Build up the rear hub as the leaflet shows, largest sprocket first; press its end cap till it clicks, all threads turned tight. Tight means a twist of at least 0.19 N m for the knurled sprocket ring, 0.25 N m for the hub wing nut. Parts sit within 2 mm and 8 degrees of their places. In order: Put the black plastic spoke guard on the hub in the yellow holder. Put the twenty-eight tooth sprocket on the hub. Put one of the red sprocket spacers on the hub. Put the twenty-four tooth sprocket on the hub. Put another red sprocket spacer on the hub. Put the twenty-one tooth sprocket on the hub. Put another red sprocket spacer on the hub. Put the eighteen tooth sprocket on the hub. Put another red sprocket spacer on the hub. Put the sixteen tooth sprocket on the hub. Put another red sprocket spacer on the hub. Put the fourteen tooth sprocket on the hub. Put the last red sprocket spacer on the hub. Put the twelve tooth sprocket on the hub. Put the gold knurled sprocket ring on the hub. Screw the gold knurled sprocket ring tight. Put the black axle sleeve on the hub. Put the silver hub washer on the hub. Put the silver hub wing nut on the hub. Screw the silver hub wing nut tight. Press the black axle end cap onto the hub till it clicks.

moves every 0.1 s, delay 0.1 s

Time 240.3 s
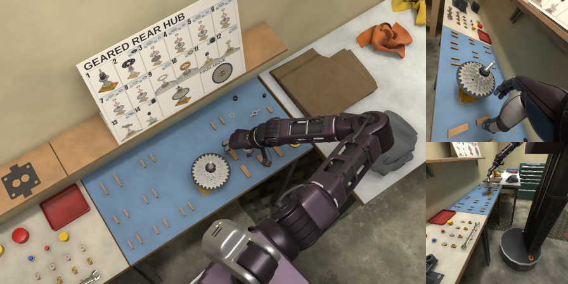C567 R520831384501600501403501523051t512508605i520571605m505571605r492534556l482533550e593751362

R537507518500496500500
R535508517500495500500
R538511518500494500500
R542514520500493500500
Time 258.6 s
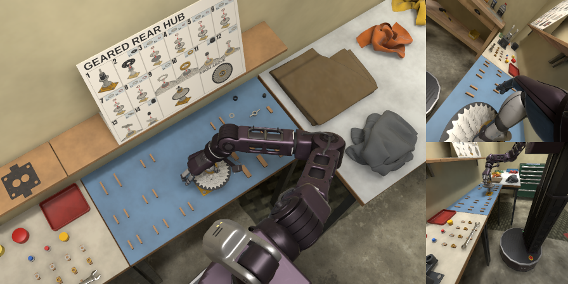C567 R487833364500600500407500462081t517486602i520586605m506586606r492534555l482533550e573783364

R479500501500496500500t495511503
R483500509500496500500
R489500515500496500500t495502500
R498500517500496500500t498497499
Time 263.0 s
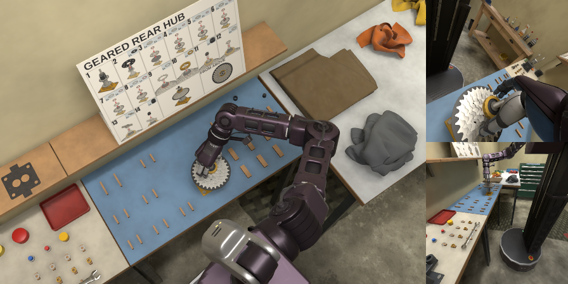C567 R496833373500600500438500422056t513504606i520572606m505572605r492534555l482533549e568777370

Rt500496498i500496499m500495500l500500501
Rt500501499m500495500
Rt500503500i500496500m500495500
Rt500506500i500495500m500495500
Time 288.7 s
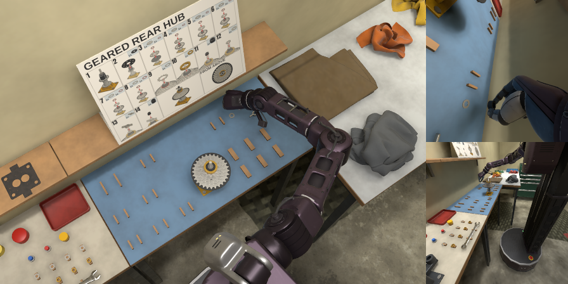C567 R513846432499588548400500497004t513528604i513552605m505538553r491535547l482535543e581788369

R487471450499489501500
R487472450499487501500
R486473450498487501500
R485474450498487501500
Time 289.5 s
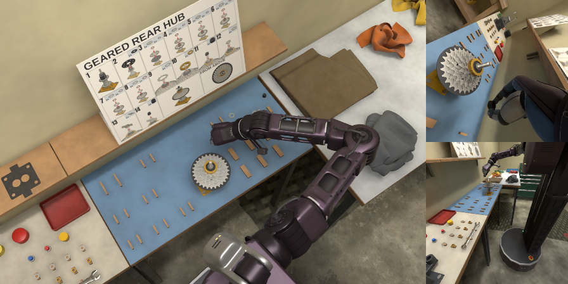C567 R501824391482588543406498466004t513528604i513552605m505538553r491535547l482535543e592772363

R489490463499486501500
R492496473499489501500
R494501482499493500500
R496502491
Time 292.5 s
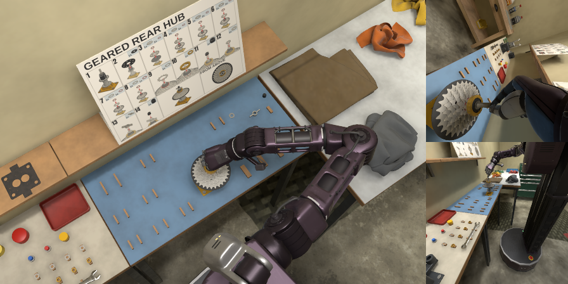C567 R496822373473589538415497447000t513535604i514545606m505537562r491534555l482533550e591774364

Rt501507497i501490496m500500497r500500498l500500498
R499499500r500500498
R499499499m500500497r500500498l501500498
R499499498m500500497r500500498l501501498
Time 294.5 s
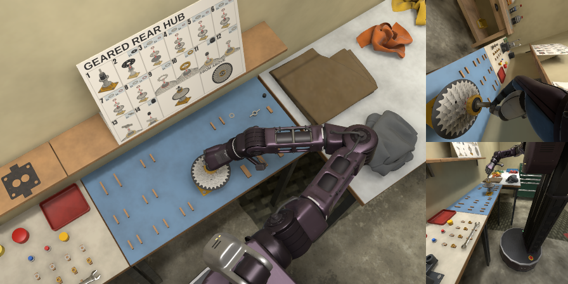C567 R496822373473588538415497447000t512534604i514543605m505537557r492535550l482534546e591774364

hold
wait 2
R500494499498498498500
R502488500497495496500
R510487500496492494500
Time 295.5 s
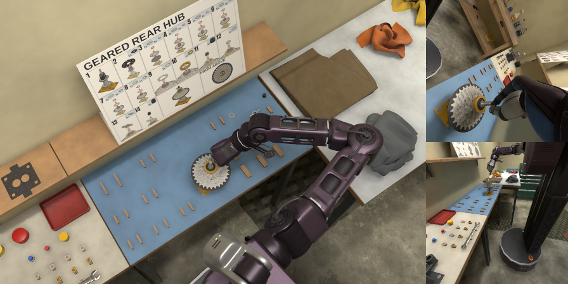C567 R505818373478594527424501434000t512534604i514543606m505537557r492535550l482534546e594769362

R542501499492486489500t501503499
R542501499492485490500
R542501499491485490500
R542502499491486489500
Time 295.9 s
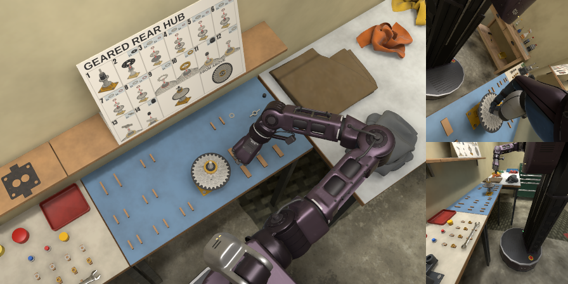C567 R523818372488599512440502420000t512534604i514543606m505537557r492535550l482534546e597762358

R539502499492487489500
R525501499495491492500
R510500499
hold
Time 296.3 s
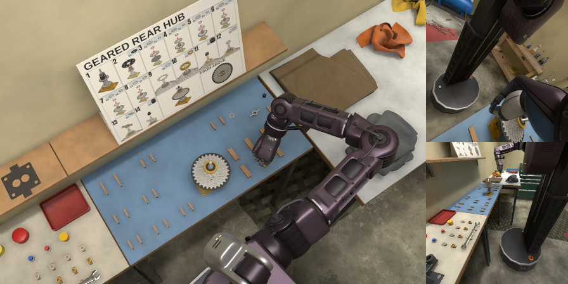C567 R538819371499600500455499411000t513534604i514543605m505537557r492535550l482534546e598759357

hold
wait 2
Rt500501500i500499500m500500501
Rt500492502i500511503m500499510r500500501
Rt500478503i499529503m499505529r500500502l500500501
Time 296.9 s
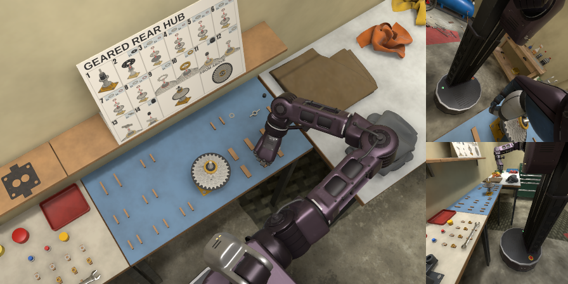C567 R539819371500600500456500410000t512533604i514544606m505536558r492535550l482534546e598759357

Rt500464501i503538500m499535544r500500503
Rt501467499i504534497m500548537l500500501
Rt500475496i503518497m501540517l500500501
Ri503510497m501520502r500500502l500500501
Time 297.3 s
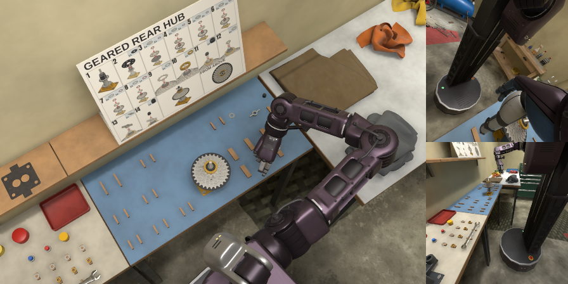C567 R539819371500600500456500410067t513498606i517583606m505572606r492534553l482534547e598759357

Rt500494498m501512499l500500501
Ri502503499l500500501
Rm500505500r500499501l500500501 B500500497
Rl501499502 B499501490
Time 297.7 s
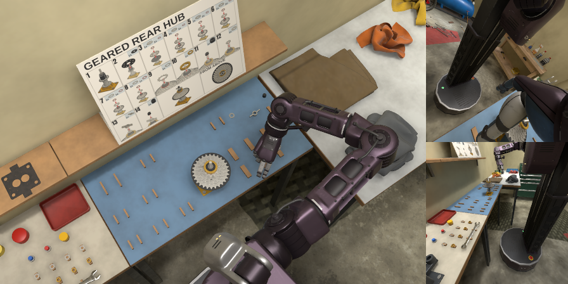C567 R539819371500600500456500410081t513490603i519587605m506589605r492534555l482534548e598759357

B498502478
B497503466
B496504456
B495505446
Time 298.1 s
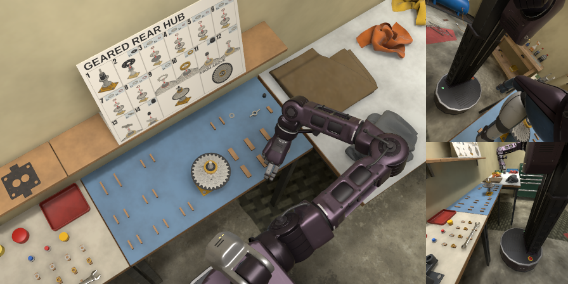C567 R547819368500600500449500414081t513489603i520588605m505590605r492533556l482533550e604759351

B495506437
B494506431
B494507425
B494508422
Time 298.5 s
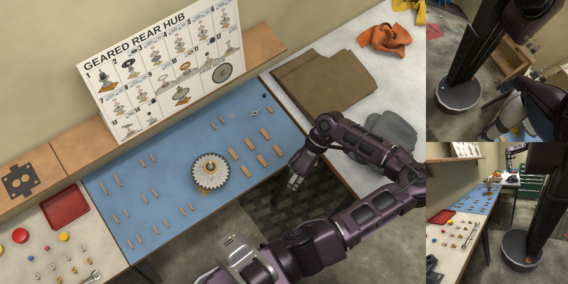C567 R565819358500600500433500425081t513489603i520588605m505590605r492533556l482533550e617759332

B493508421
R498500500 B493507420
B494507423
B494507427
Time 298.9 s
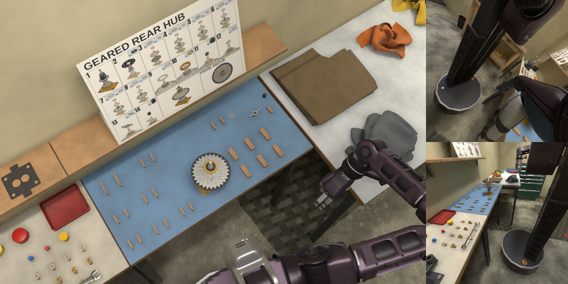C567 R585819341500600500418500443081t513489603i520588605m505590605r492533556l482533550e629759304

B494506432
B495505440
B496505450
B496504459
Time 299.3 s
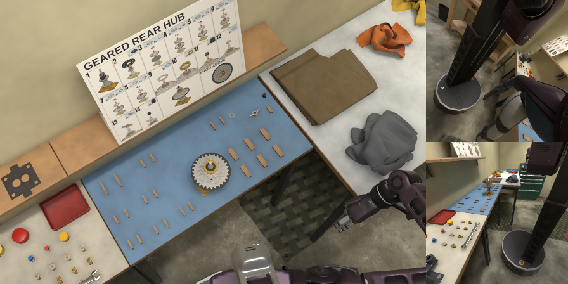C567 R598819324500600500408500460081t513489603i520588605m505590605r492533556l482533550e634759278

B497503470
B499501481
hold
hold
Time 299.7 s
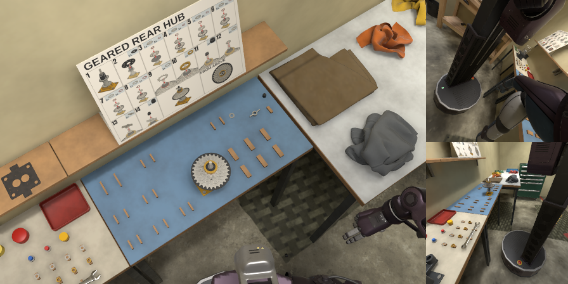C567 R602819317500600500406500467081t513489603i520588605m505590605r492533556l482533550e635759265

hold
hold
hold
hold
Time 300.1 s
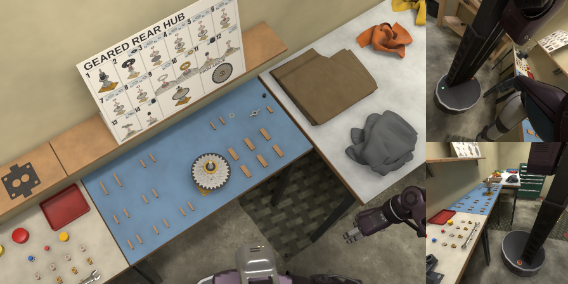C567 R602819317500600500406500467081t513489603i520588605m505590605r492533556l482533550e635759265

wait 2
R496508504500508500500t500516502i500489501m500489500
R493517509500515500500t500517502i500488501m500488500
R492520511500519500500t500515501i500489500m500489500
R492520511500520500500t500511500i500492499m500488500
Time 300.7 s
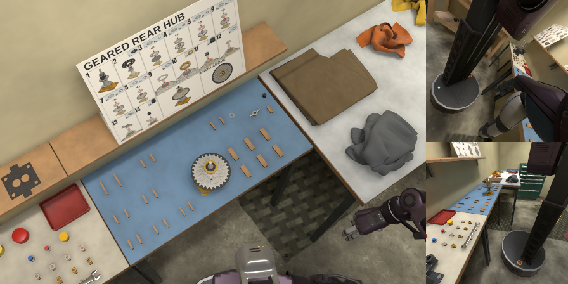C567 R601822319500600499403500477066t513501605i520578606m505581605r492533556l482533550e635760266

R492520511501519500500t500504500i500491500m500488500
R491521511501519500500t500506500i500499500m500498500
R491520511500519500500t500517498i500495500m500495499r500501498l500500499
R492520511500519500500t500504499i500497499r500501500l500500501
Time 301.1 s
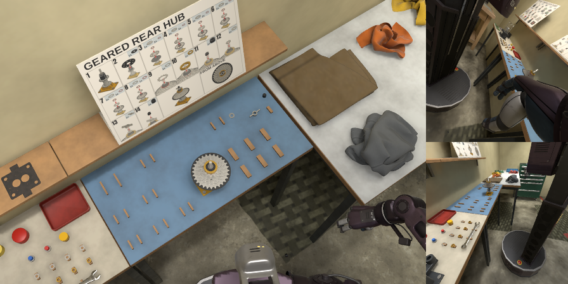C567 R598831323500600500400500505046t513510605i520569606m505569605r492533556l482533550e635762267

R492520511501519499500t501515497i500488499m500488498r500500498l500500499
R491520511501519499500t500493501i500499500m500499501r500500501l500500501
R492520510500519500500m500502501
R492521510500519500500t499490501
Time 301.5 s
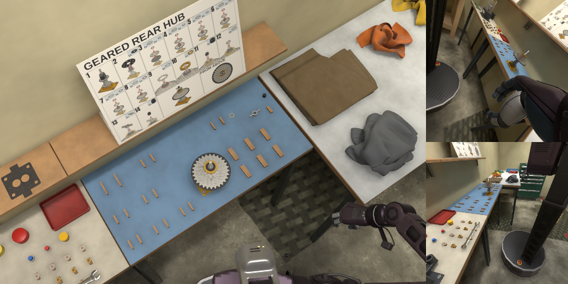C567 R595840328500600500405500532027t513522603i520562605m505562604r492534554l482533549e636764268

R492521511501519500500
R492520511501519499500
R491520511500520499500
R491520510500519500500
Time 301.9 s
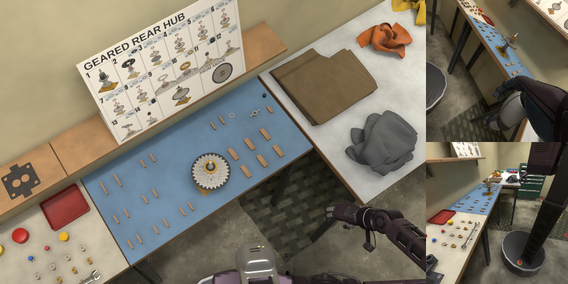C567 R592849333500600500418500557041t513513605i520566605m505566605r492534556l482533550e636770270

R491520511501519500500
R492520511500519500500
R491520511500520500500
R492519510501518499500
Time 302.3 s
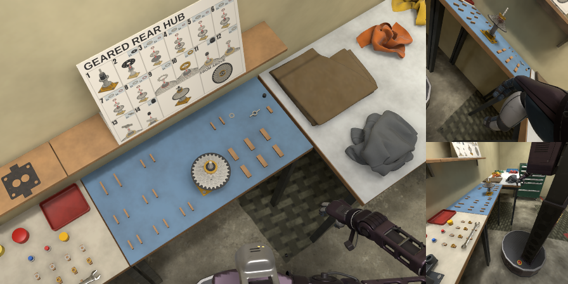C567 R589857337500600499436500577041t513512604i520566605m505566605r492534556l482533550e635778273

R495512507501512499500
hold
hold
hold
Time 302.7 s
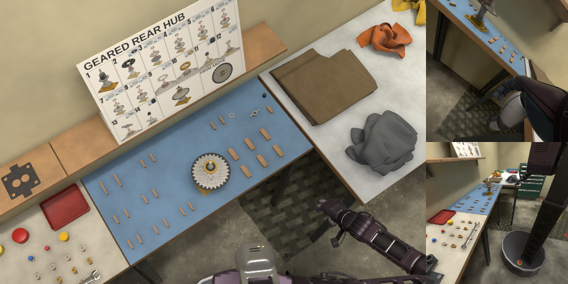C567 R587863340500600500451500587041t513512604i520566605m505566605r492534556l482533550e634784275

hold
R499501500
R499505500e500504500
R499510500e500509500
R499513500e501513500
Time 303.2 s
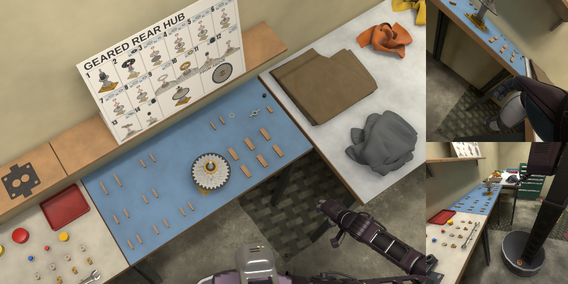C567 R587864340500600500451500587041t513512604i520566605m505566605r492534556l482533550e634785275

R499516500e501517500
R499520500e500520499
R499523500e499521500
R499523500e499521500
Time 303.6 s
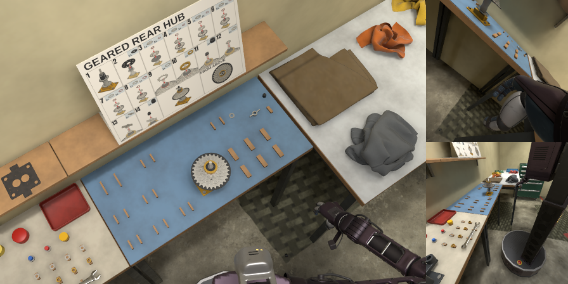C567 R587872340500600500451500587041t513512604i520566605m505566605r492534556l482533550e634792275

R499520500e500519500
R499519499e500518500
R499518500e501517500
R499520500e500520500
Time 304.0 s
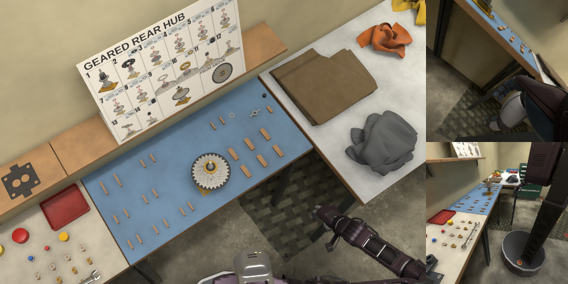C567 R587882340500600500451500587041t513512604i520566605m505566605r492534556l482533550e633803275

R499519500e500520499
R499519500e500519499
R500518500e500518500
R500519500e500518500
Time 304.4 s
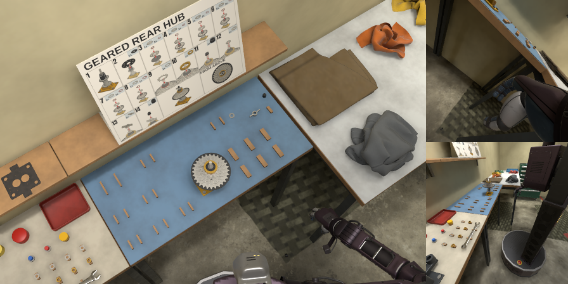C567 R587889340500600500451500587041t513512604i520566605m505566605r492534556l482533550e633809275

R499517500e501517500
R499519500e500519500
R499519500e500519499
R499517500e500517500
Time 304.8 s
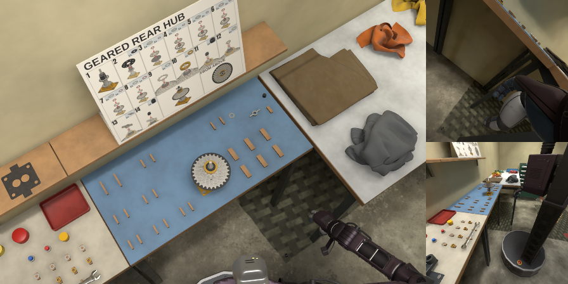C567 R587897340500600500451500587041t513512604i520566605m505566605r492534556l482533550e634817275

R499517500e501517500
R499521500e500520500
R499518500e500518499
R499515500e501515499
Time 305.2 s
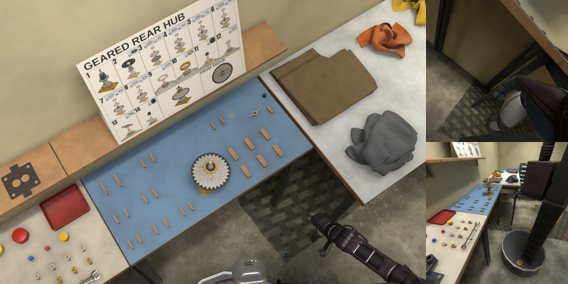C567 R587905340500600500451500587041t513512604i520566605m505566605r492534556l482533550e633825275

R499518499e501518500
R500522500e500522500
R500522500e500522499
R499522500e500521500
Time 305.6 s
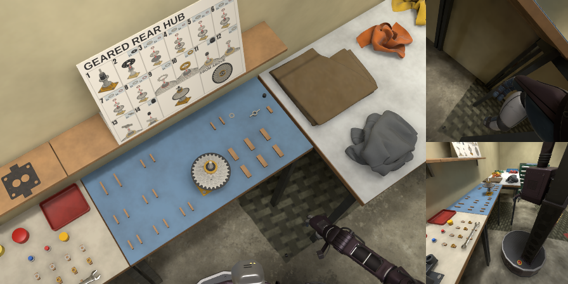C567 R587913340500600500451500587041t513512604i520566605m505566605r492534556l482533550e634833275

R499520500e500520500
R499519500e500519500
R499518500e500518499
R499516500e500516500
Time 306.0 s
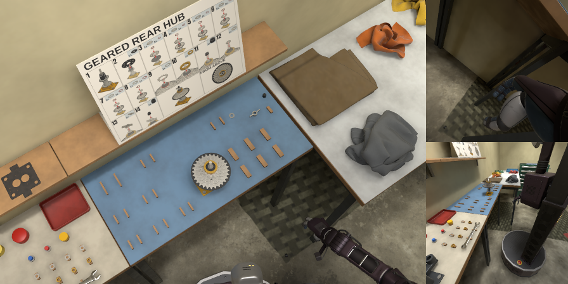C567 R587921340500600500451500587041t513512604i520566605m505566605r492534556l482533550e633842275

R499516500e501516500
R500519500e501519500
R500522500e500522499
R499520500e500520499
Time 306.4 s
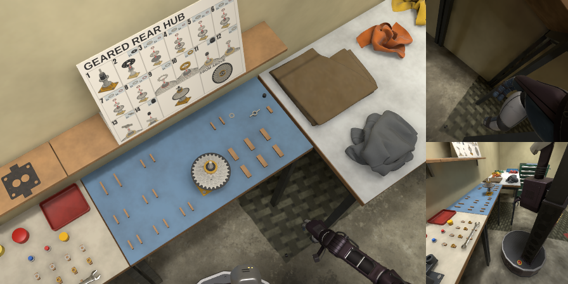C567 R587929340500600500451500587041t513512604i520566605m505566605r492534556l482533550e634849275

R499519500e500519500
R499519500e500519500
R500517500e500517500
R499517500e500517500
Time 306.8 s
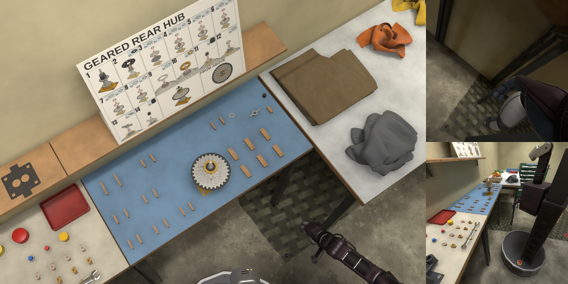C567 R587937340500600500451500587041t513512604i520566605m505566605r492534556l482533550e633857275

R499516500e501517500
R499514500e501516499
R500510500e501512499
R500507500
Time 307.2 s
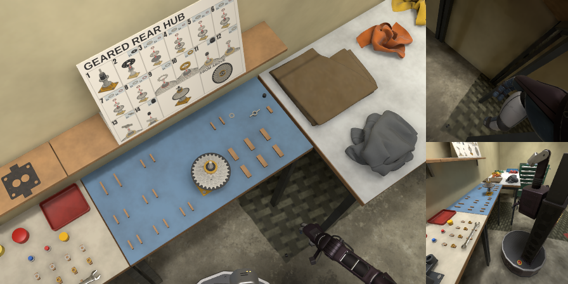C567 R587944340500600500451500587041t513512604i520566605m505566605r492534556l482533550e634865275

hold
hold
hold
hold
R499501500e501501499
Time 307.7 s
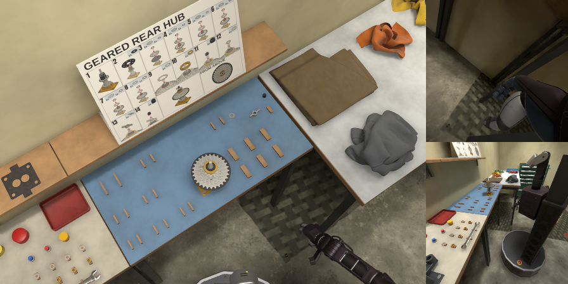C567 R587945340500600500451500587041t513512604i520566605m505566605r492534556l482533550e634866275

R499504500e501504499
R499508500e500508499
R500511500e500511499
R500515500e500515500
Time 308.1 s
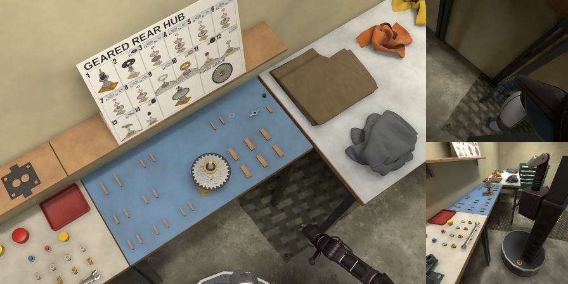C567 R587947340500600500451500587041t513512604i520566605m505566605r492534556l482533550e634868275

R500519500e500519500
R499523500e500521500
R499524500e500522501
R499523500e500522500
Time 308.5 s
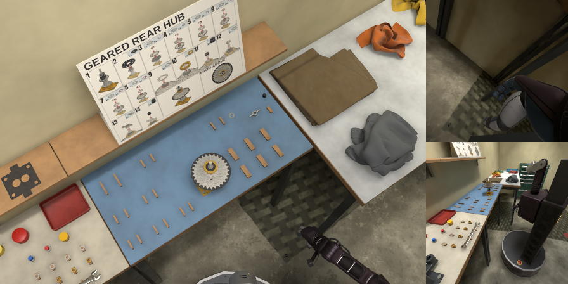C567 R587956340500600500451500587041t513512604i520566605m505566605r492534556l482533550e634876275

R500521500e500521499
R500520500e500520499
R499518500e500519500
R499519500e500519500
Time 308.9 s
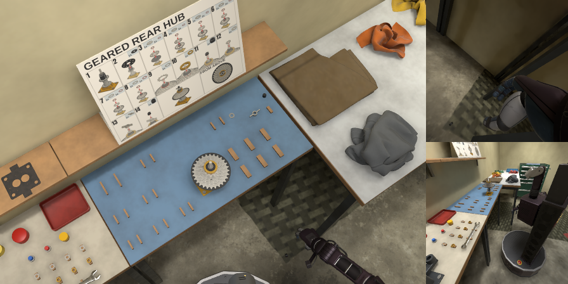C567 R587965340500600500451500587041t513512604i520566605m505566605r492534556l482533550e633885275

R500519499e500518500
R500519499e500519500
R499518500e501519500
R499522500e500522500
